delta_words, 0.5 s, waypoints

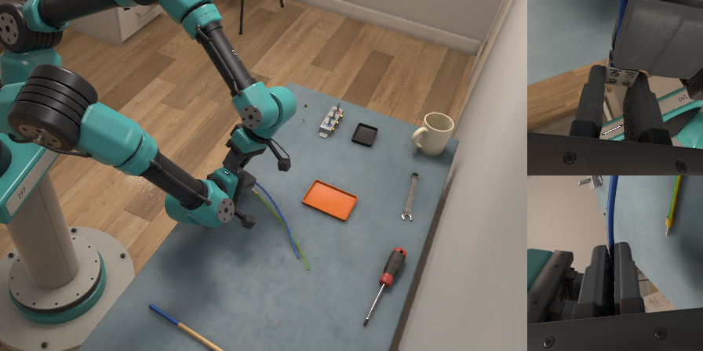R 23 916 851, 65 30 69, -20 95 -22, 5. L -10 904 892, -46 88 -12, -60 -40 -69, 19. Camera 983, 5 72 69, 100 -7 0

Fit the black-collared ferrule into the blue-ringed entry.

R right 1 near 1 tipaway 0 open 12 L near 1 tipaway 0 close 19
